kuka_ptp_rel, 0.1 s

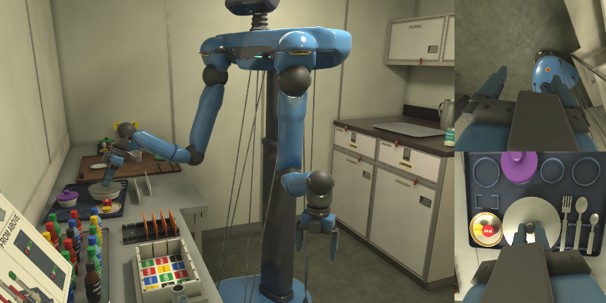R joints 14 13 110 -1 -96 3, 566 -341 957, 42 -13 -90, -30 -96 0, 21. L joints 55 -8 121 0 -113 -35, 247 453 865, 0 0 -100, 34 -94 0, 94. Torso joints 700. Base. Camera 1083 988 1445, -64 -72 -26, -75 67 -1

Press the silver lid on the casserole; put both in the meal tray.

R: PTP_REL {A1 -0.02, A2 -0.19, A3 -0.30, A4 -0.01, A5 0.50, A6 0.03}
R: GRIP(9.7)
